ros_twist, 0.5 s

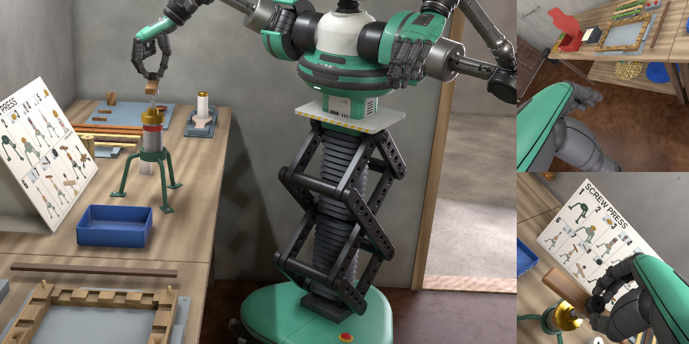R 602 -189 1132, 0 2 -100, 80 -60 -1, 19, tips 13 26 124, 24 60 125, 6 59 125, -10 43 56, -22 42 51. L 417 396 1199, 0 0 -100, -100 0 0, 96, tips 15 12 123, 21 -106 124, 4 -106 125, -13 -107 122, -28 -104 102. Base. Camera 1637 1010 1472, -73 -59 -35, -65 76 5

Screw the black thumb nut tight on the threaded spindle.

right_twist: {linear: {x: -0.002, y: 0.002, z: -0.002}, angular: {x: 0.01, y: 0.00, z: -1.93}}
right_gripper: {position: 0.004}
right_thumb: {thumb_x: 0.002, thumb_y: 0.002, thumb_z: 0.000}
right_index: {index_x: 0.000, index_y: 0.000, index_z: 0.000}
right_middle: {middle_x: 0.000, middle_y: 0.000, middle_z: 0.000}
right_ring: {ring_x: 0.000, ring_y: 0.000, ring_z: 0.000}
right_little: {little_x: 0.000, little_y: 0.000, little_z: 0.000}
left_twist: {linear: {x: 0.000, y: 0.000, z: 0.000}, angular: {x: 0.00, y: 0.00, z: 0.00}}
left_gripper: {position: 0.096}
left_thumb: {thumb_x: 0.000, thumb_y: 0.000, thumb_z: 0.000}
left_index: {index_x: 0.000, index_y: 0.000, index_z: 0.000}
left_middle: {middle_x: 0.000, middle_y: 0.000, middle_z: 0.000}
left_ring: {ring_x: 0.000, ring_y: 0.000, ring_z: 0.000}
left_little: {little_x: 0.000, little_y: 0.000, little_z: 0.000}
cmd_vel: {linear: {x: 0.000, y: 0.000}, angular: {z: 0.000}}
